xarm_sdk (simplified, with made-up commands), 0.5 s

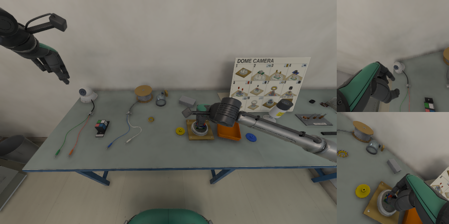R 514 -138 765, 3 2 -100, 100 0 3, 0, tips 15 36 124, 16 56 126, 6 44 72, -10 41 64, -22 39 58. L 581 382 954, 0 0 -100, -87 -49 0, 14, tips 15 -26 125, 15 -67 126, 6 -43 75, -10 -40 66, -22 -39 60. Base. Head 0 32. Camera 203 0 1177, 68 0 -74, 0 -100 0
right.set_servo_cartesian([514.0, -137.9, 765.1, 178.3, -1.0, 90.1])
right.set_gripper_position(0)
right.move_thumb(14.6, 36.1, 124.5)
right.move_index(16.0, 55.8, 126.0)
right.move_middle(6.3, 43.7, 72.5)
right.move_ring(-9.8, 40.8, 63.9)
right.move_little(-21.5, 39.3, 57.7)
left.set_servo_cartesian([581.3, 382.5, 954.3, -179.8, -0.1, -60.8])
left.set_gripper_position(121)
left.move_thumb(14.5, -26.3, 124.5)
left.move_index(15.3, -66.6, 125.6)
left.move_middle(6.3, -43.3, 74.6)
left.move_ring(-9.7, -40.4, 65.9)
left.move_little(-21.7, -39.0, 59.6)
base.move(0.0, 0.0, 0.0)
head.move(0.0, 32.2)

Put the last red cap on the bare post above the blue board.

right.set_servo_cartesian([514.3, -137.8, 762.2, 178.3, -1.0, 90.1])
right.set_gripper_position(4)
right.move_thumb(14.8, 38.4, 123.9)
right.move_index(15.9, 53.1, 125.2)
right.move_middle(6.3, 43.7, 72.3)
right.move_ring(-9.9, 40.9, 63.8)
right.move_little(-21.3, 39.3, 57.5)
left.set_gripper_position(122)
left.move_thumb(14.5, -26.4, 124.5)
left.move_index(15.2, -66.9, 125.6)
left.move_middle(6.2, -43.1, 74.5)
left.move_ring(-9.8, -40.4, 66.0)
left.move_little(-21.5, -39.0, 59.7)
base.move(0.0, -0.1, 0.0)
